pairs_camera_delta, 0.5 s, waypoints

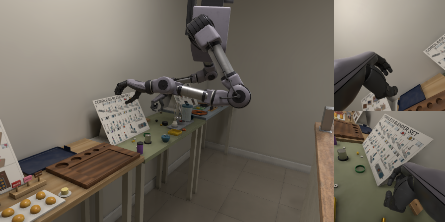R -74 6 1865, 1 100 3, -97 2 -25, 5, tips 15 32 109, 22 60 109, 5 44 73, -11 40 65, -27 38 58. L -204 -65 1170, -70 65 30, 64 75 -14, 40, tips 15 -19 124, 23 -74 125, 5 -75 125, -13 -75 122, -34 -75 109. Base. Camera 1393, 6 -97 -26

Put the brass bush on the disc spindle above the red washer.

R: position x=+6 y=+19 z=+19 rotation rx=+13.5 ry=+28.2 rz=+12.0 grip=+7 thumb thumb_x=+0 thumb_y=-5 thumb_z=+0 index index_x=+0 index_y=+5 index_z=+0 middle middle_x=+0 middle_y=+0 middle_z=+2 ring ring_x=+0 ring_y=+0 ring_z=+2 little little_x=+0 little_y=+0 little_z=+1 | L: position x=+0 y=+0 z=+0 rotation rx=+0.0 ry=-0.1 rz=+0.0 grip=-1 thumb thumb_x=+0 thumb_y=+0 thumb_z=+0 index index_x=+0 index_y=+0 index_z=+0 middle middle_x=+0 middle_y=+1 middle_z=+0 ring ring_x=+0 ring_y=+0 ring_z=+0 little little_x=+0 little_y=+0 little_z=+0 | base forward=+0 left=+0 turn_left=+0.0
